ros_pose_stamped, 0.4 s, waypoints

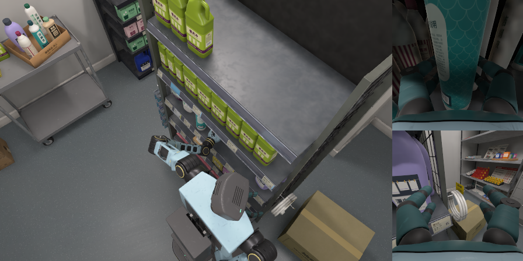R 290 -56 106, 86 -51 0, -51 -86 1, 90, tips 19 -53 131, 19 53 131, -19 53 131, -19 -53 131. L 480 425 99, 97 23 0, 23 -97 1, 54, tips 19 34 130, 19 -36 131, -19 -36 131, -19 34 130. Base. Camera -169 -183 1655, 28 39 -88, 78 -62 -3
right_pose: {position: {x: 0.2900, y: -0.0561, z: 0.1061}, orientation: {x: 0.684, y: -0.183, z: 0.681, w: 0.188}}
right_gripper: {position: 0.0898}
right_thumb: {thumb_x: 0.0186, thumb_y: -0.0531, thumb_z: 0.1310}
right_index: {index_x: 0.0186, index_y: 0.0528, index_z: 0.1311}
right_middle: {middle_x: -0.0186, middle_y: 0.0530, middle_z: 0.1313}
right_ring: {ring_x: -0.0186, ring_y: -0.0530, ring_z: 0.1311}
left_pose: {position: {x: 0.4799, y: 0.4249, z: 0.0994}, orientation: {x: -0.702, y: -0.084, z: -0.703, w: 0.080}}
left_gripper: {position: 0.0543}
left_thumb: {thumb_x: 0.0188, thumb_y: 0.0344, thumb_z: 0.1300}
left_index: {index_x: 0.0186, index_y: -0.0361, index_z: 0.1310}
left_middle: {middle_x: -0.0186, middle_y: -0.0361, middle_z: 0.1310}
left_ring: {ring_x: -0.0186, ring_y: 0.0342, ring_z: 0.1305}
base: {forward: 0.0000, left: 0.0000, turn_left: 0.000}

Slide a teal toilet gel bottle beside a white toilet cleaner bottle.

right_pose: {position: {x: 0.2895, y: -0.0566, z: 0.1062}, orientation: {x: 0.684, y: -0.183, z: 0.681, w: 0.188}}
right_gripper: {position: 0.0894}
right_thumb: {thumb_x: 0.0186, thumb_y: -0.0524, thumb_z: 0.1310}
right_index: {index_x: 0.0186, index_y: 0.0526, index_z: 0.1314}
right_middle: {middle_x: -0.0186, middle_y: 0.0532, middle_z: 0.1308}
right_ring: {ring_x: -0.0186, ring_y: -0.0527, ring_z: 0.1311}
left_pose: {position: {x: 0.4820, y: 0.4290, z: 0.0938}, orientation: {x: -0.701, y: -0.087, z: -0.703, w: 0.084}}
left_gripper: {position: 0.0554}
left_thumb: {thumb_x: 0.0188, thumb_y: 0.0367, thumb_z: 0.1301}
left_index: {index_x: 0.0186, index_y: -0.0384, index_z: 0.1310}
left_middle: {middle_x: -0.0186, middle_y: -0.0383, middle_z: 0.1310}
left_ring: {ring_x: -0.0186, ring_y: 0.0365, ring_z: 0.1305}
base: {forward: 0.0000, left: -0.0002, turn_left: 0.000}
